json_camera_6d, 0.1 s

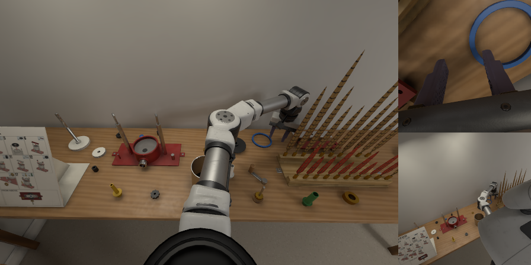R 374 22 779, 0 71 70, -88 -34 34, 45. Base. Camera 617, 0 -71 -70
{"arm": {"position": [0.374, 0.022, 0.779], "rotation": [-0.475, 0.619, -0.625, -0.880, -0.335, 0.337], "gripper": 0.045}, "base": [0.000, 0.000, 0.000]}

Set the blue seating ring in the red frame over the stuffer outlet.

{"arm": {"position": [0.347, 0.013, 0.785], "rotation": [-0.381, 0.650, -0.657, -0.925, -0.269, 0.269], "gripper": 0.045}, "base": [0.000, 0.000, 0.000]}
